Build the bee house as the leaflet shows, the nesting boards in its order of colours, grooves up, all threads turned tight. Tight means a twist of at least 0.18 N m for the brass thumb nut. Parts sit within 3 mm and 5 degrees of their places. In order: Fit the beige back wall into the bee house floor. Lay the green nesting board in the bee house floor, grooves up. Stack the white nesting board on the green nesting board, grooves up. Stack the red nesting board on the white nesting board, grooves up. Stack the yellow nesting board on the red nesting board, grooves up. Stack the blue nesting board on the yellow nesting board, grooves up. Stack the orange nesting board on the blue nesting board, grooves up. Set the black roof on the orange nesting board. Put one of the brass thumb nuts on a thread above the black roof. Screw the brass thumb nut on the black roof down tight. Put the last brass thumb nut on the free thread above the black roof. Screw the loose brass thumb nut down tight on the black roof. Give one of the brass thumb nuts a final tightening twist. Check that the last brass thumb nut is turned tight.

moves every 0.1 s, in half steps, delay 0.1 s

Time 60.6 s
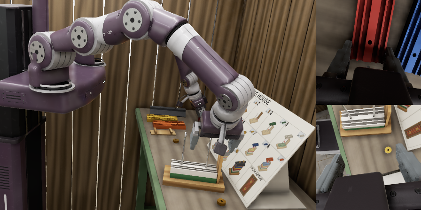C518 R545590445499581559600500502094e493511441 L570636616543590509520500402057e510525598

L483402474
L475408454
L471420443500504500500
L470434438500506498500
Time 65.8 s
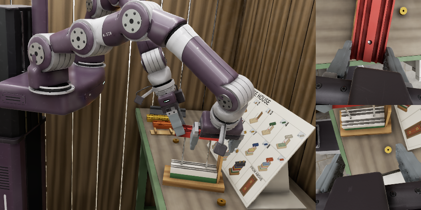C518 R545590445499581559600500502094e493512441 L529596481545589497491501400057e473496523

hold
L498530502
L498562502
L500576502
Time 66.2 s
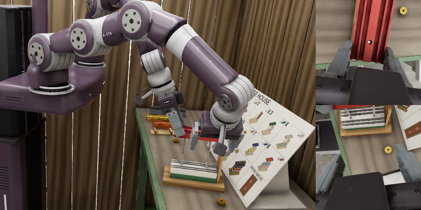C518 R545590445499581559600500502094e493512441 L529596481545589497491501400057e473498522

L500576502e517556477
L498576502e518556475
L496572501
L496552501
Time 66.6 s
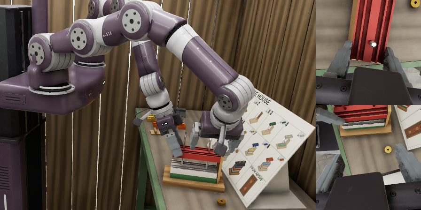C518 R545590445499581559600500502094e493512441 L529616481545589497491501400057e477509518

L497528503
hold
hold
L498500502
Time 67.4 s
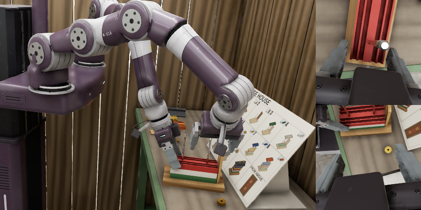C518 R545590445499581559600500502094e493512441 L529623481545589497491501400071e478516516

hold
L495490503
L478456506
L461420510
L462406525
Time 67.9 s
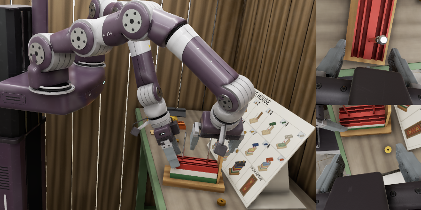C518 R545590445499581559600501502094e493512441 L527620481545589496490501400078e476512517

L473406541
L485412560502498500500
L494422574500498500500
L500432584496500499500
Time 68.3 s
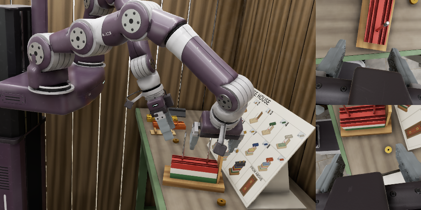C518 R545590445499581559600500502094e493512441 L521600489545589496490501400078e469494527

L501440590492500500500
L500448596488500499500
L499458600486498499500
L498468604487498501500
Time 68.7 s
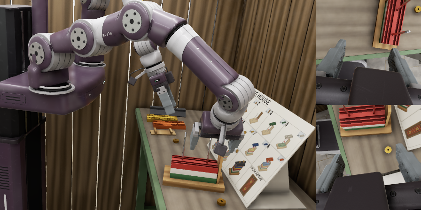C518 R545590445499581559600501502094e493512441 L522586508546588490490494401078e464481545

L496474605487498503500
L491482607491498506500
L487492608492496509500
L485502609496496509500
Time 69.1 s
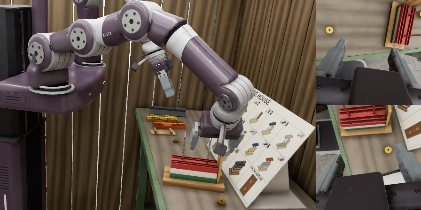C518 R545590445499581559600500502094e493512441 L521580530544588481491483402078e458474561

L482510611500496510500
L478518610504494511500
L475524609506492511500e515500534
L471528606508492510500
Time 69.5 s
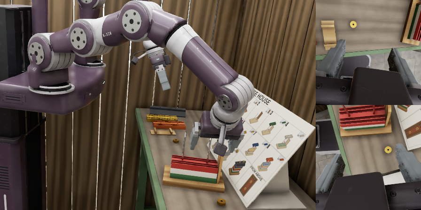C518 R545590445499581559600500502094e493512441 L517582553537590480495480402078e461469569

L468534604511492506500
L466540601514492503500
L466546599514492501500
L465550597515492499500
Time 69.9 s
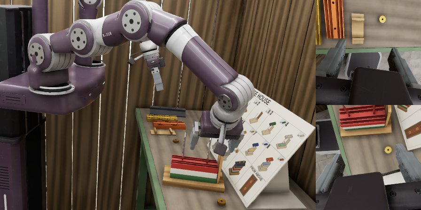C518 R545590445499581559600500502094e493512441 L510590575534593487500486401078e462473577

L463554594517492497500
Re500500500 L462558590517492497500e480556526
Re500500500 L461560586515494497500e491556533
Re502502500 L460566579511496496500e501558543
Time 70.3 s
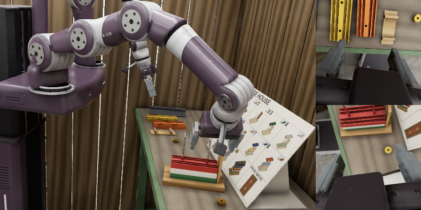C518 R545590445499581559600500502094e493512441 L503602595536593497505495400078e459484584

Re500502498 L465572570e509562553
Re500500500 L483574550e521566547
Re500500500 L502572529e527564535
L510554512504498501500e526550520
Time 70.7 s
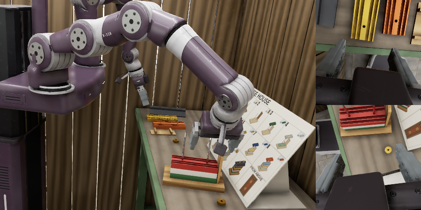C518 R545590445499581559600500502094e493512441 L497618609538593501506499400078e462497596

L507530504
L502512500
hold
hold
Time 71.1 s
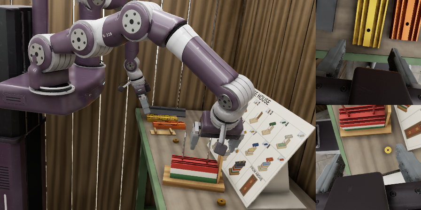C518 R545590445499581559600500502094e493512441 L499626610537593503507500400078e466505598

L500500502
L500500502
L502502502
L513522505
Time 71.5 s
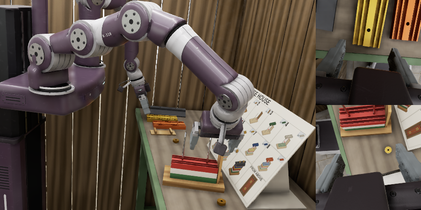C518 R545590445499581559600500502094e493512441 L499626610537593503507500400078e466505598

L525544507498498498500
L523546505
L516536503e528536514
L506520501e520518510
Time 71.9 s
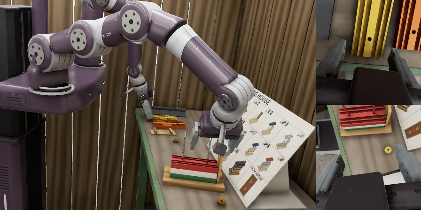C518 R545590445499581559600500502094e493512441 L504634611538593502508499400078e470513600

Le505506503
L498498500
hold
hold
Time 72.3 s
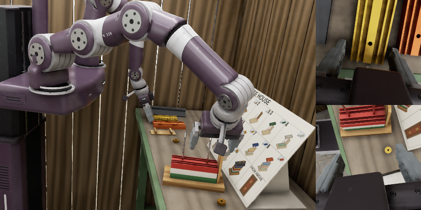C518 R545590445499581559600500502094e493512441 L505637612538592503508500400078e473515602

hold
hold
L498500500
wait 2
L500498500
hold
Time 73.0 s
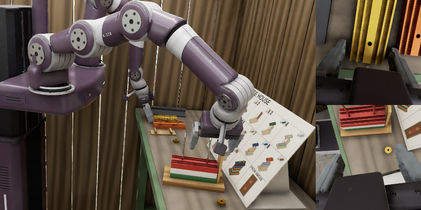C518 R545590445499581559600500502094e493512441 L505637612538592503508500400078e473515602

L498498500500500500460
L498498500500500500460
L498498500500500500460
L498500500500500500490
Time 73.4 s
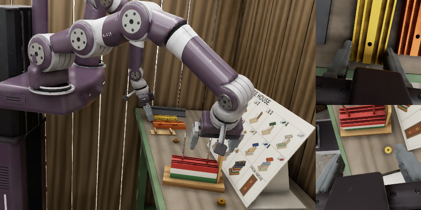C518 R545590445499581559600500502094e493512441 L505637611538593503508500400057e473515602

L499476496500500500490
L502434490500500500490
L512412472495504497500
L522414443482512490500
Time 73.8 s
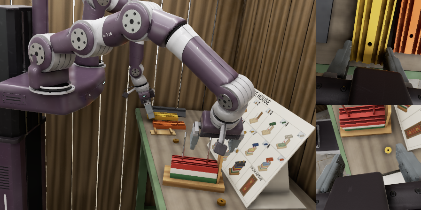C518 R545590445499581559600501502094e493512441 L505630611538593503508500400057e471509599

L527420424474516486500
L526426416474516486500
L522430415478514489500
L519432412481512492500
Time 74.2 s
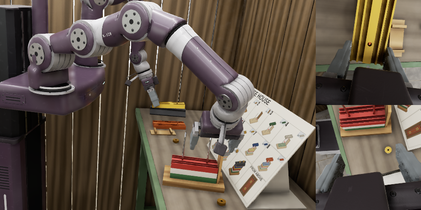C518 R545590445499581559600500502094e493512441 L511612596544589487498486401057e472493595

L515432411487510493500
L513436411494508499500
L513440409500506502500
L513442409503504505500
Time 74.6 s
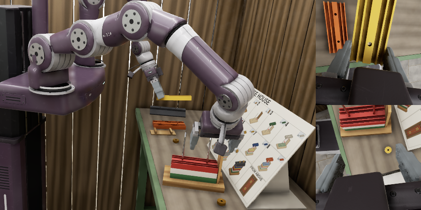C518 R545590445499581559600500502094e493512441 L515598577546586477492479403057e469482583

L510448408509502508500
L510454408512502509500
L510458406512500509500
L510464404514500509500
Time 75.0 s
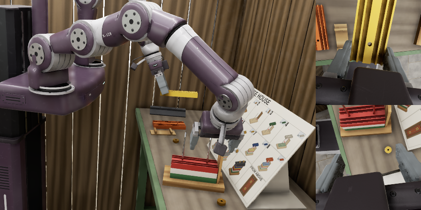C518 R545590445499581559600500502094e493512441 L518587557541590484492486401057e462473570

L513472401513500507500
L514482399511500504500
L512488396508500502500
L512496396504502499500
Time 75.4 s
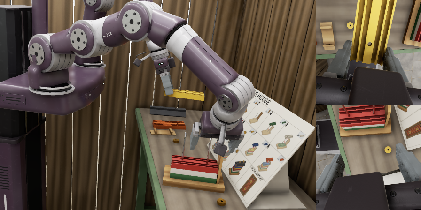C518 R545590445499581559600500502094e493512441 L521581536535593495493497400057e465470557

L516502397503502497500
L518508396501502496500
L520514396499504496500
L520518398
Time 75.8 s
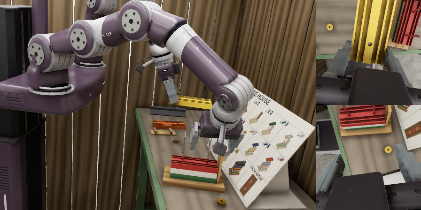C518 R545590445499581559600500502094e493512441 L525582513536593499493501400057e469475544

L517518403
L513514411
L510508424
L505502438
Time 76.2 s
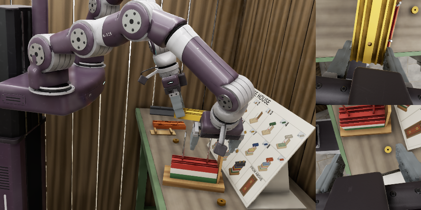C518 R545590445499581559600500502094e493512441 L529586494537593499492502400057e473485531

L504500454
L502500474
L499498487
L499496496
